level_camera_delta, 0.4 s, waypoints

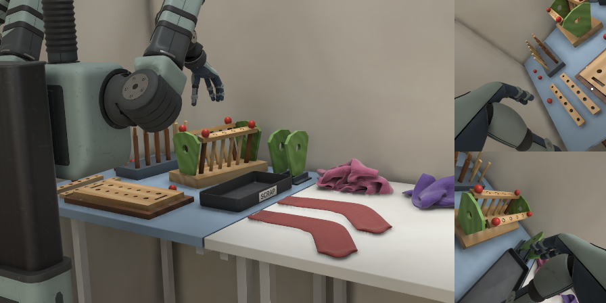R -73 245 1815, 0 100 0, 55 0 83, 81, tips 13 -10 103, 18 89 104, 3 90 105, -11 90 102. L -582 237 1873, 0 100 0, -48 0 -88, 76, tips 13 6 104, 20 -81 107, 5 -85 105, -9 -33 56. Base. Camera 531, -1 21 98, 100 4 0

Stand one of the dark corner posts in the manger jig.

R500500500500500500500 L497500540501449500471t500485500i500511499m500518500r500500500
